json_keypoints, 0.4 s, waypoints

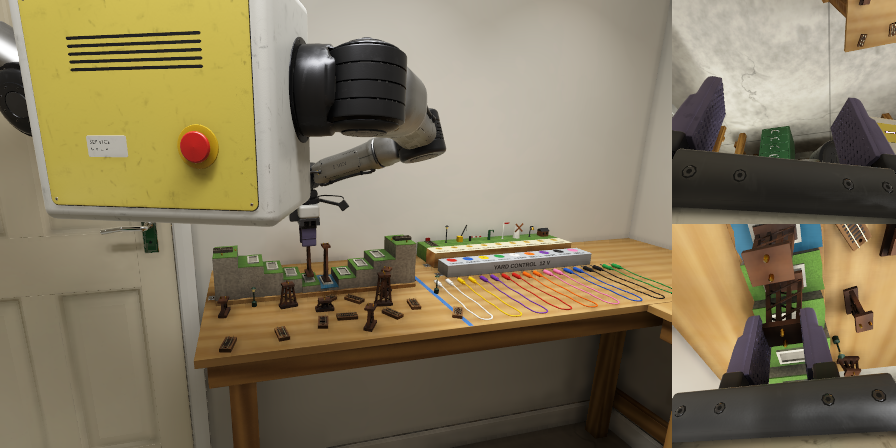R 524 -38 145, 0 -2 -100, -93 -38 0, 29. L 302 410 602, 0 0 -100, 0 -100 0, 94. Base. Camera -502 -285 444, 96 16 -24, 16 -99 0
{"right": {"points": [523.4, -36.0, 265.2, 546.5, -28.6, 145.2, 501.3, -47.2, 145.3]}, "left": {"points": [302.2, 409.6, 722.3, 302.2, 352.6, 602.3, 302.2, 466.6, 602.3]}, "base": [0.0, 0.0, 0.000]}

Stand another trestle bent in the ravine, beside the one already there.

{"right": {"points": [523.6, -36.1, 259.4, 533.4, -34.2, 139.4, 514.7, -41.9, 139.5]}, "base": [0.0, 0.1, 0.000]}
